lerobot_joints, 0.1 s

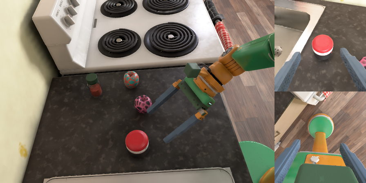R joints 155 0 -99 74 -25 101 -105, 227 28 324, 0 0 -100, 0 -100 0, 80. L joints 12 121 -57 132 29 -66 -41, 239 529 103, 22 77 -60, 97 -24 4, 80. Torso joints 840. Camera 38 718 580, 52 -35 -78, -63 -78 -8
{"right_j1.pos": 154.7, "right_j2.pos": 0.1, "right_j3.pos": -98.8, "right_j4.pos": 73.8, "right_j5.pos": -25.4, "right_j6.pos": 100.8, "right_j7.pos": -104.9, "right_grip.pos": 100, "left_j1.pos": 12.2, "left_j2.pos": 121.3, "left_j3.pos": -56.6, "left_j4.pos": 131.6, "left_j5.pos": 28.9, "left_j6.pos": -66.4, "left_j7.pos": -40.7, "left_grip.pos": 100, "t1.pos": 840.4}

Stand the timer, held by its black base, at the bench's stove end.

{"right_j1.pos": 154.7, "right_j2.pos": 0.1, "right_j3.pos": -98.8, "right_j4.pos": 73.8, "right_j5.pos": -25.4, "right_j6.pos": 100.8, "right_j7.pos": -104.9, "right_grip.pos": 100, "left_j1.pos": 11.9, "left_j2.pos": 120.6, "left_j3.pos": -68.7, "left_j4.pos": 132.9, "left_j5.pos": 6.4, "left_j6.pos": -65.7, "left_j7.pos": -32.5, "left_grip.pos": 100, "t1.pos": 840.4}
